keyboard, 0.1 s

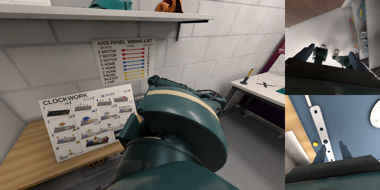R 69 472 528, 0 100 0, 93 0 38, 43. L -284 648 -115, -8 99 8, 18 -7 98, 110. Base. Head -72 34. Camera 1312, 0 57 82, 100 0 0

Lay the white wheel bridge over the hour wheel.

R> a4 f2 s10
